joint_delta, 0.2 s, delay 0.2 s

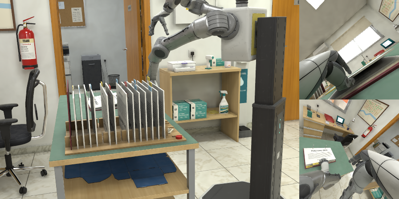R joints 102 32 -61 96 -111 99 -98, 557 75 1283, 0 0 -100, 100 0 0, 104, tips 9 -10 133, 25 112 135, 7 113 135, -11 113 131. L joints 76 9 -125 44 -146 94 -44, 762 244 893, 47 63 -61, -37 -49 -79, 6, tips 16 -34 134, 17 -65 136, 7 -47 75, -11 -43 68. Torso joints 830. Base. Camera -584 1764 1333, 57 -79 -23, -81 -58 -3

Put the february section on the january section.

R500499500499500500500500 L562551524687561544547494t501482495i503518494m500500501r500500499 B500500500
